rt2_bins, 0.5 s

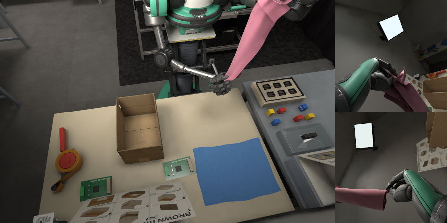R 525 10 1146, 53 24 81, 42 -91 1, 0, tips 14 54 118, 24 51 124, 3 53 124, -12 50 122, -28 52 110. L 502 61 1449, 29 -60 -74, -32 67 -67, 0, tips 17 -48 121, 29 -56 125, 4 -55 125, -13 -51 122, -28 -53 109. Base. Camera 964 -307 1711, -50 9 -86, 17 99 0

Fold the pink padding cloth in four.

0 127 129 129 128 128 128 255 128 129 127 128 128 128 128 127 128 128 127 128 128 127 128 128 128 128 128 128 128 255 128 128 128 128 128 128 128 128 128 128 128 128 128 128 128 128 128 128
